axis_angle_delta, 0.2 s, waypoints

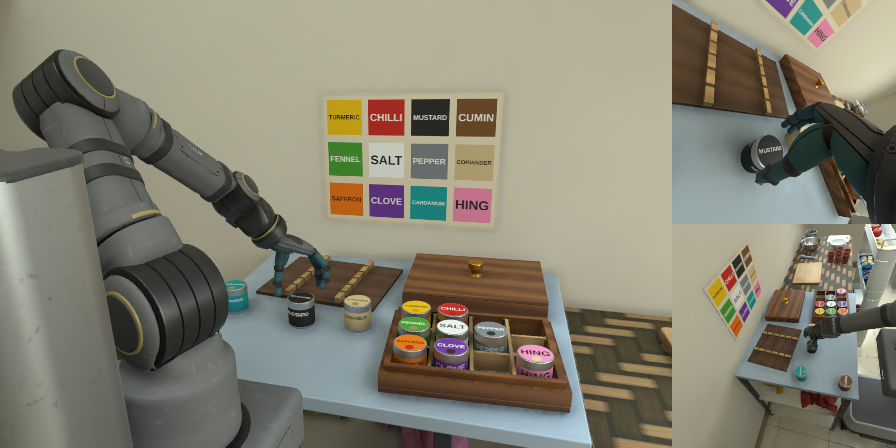R 471 18 74, 0 0 -100, 66 -75 0, 68, tips 13 -2 105, 18 79 106, 3 79 105. Base. Camera -365 -323 478, 91 29 -30, 29 -95 -3

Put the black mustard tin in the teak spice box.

position: 0.0 -0.1 0.0; rotation: 0.85 -0.07 -0.53 0.1; gripper: 6.8; thumb: 0.0 0.0 0.0; index: 0.0 0.1 0.0; middle: 0.0 0.0 0.0
base: 0.0 0.0 0.0
